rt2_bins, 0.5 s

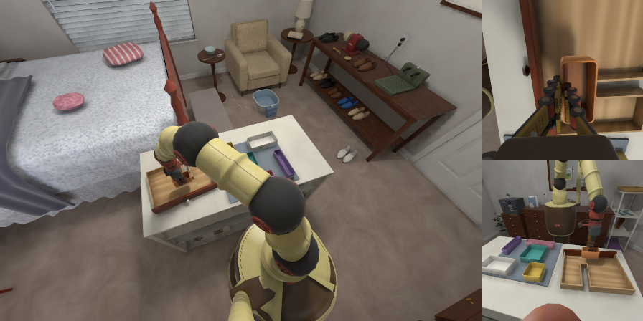R 581 300 127, 1 0 -100, 100 5 1, 2. Camera 42 167 1028, 50 -22 -84, -39 -92 0

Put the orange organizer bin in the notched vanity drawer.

0 127 128 123 128 128 128 254
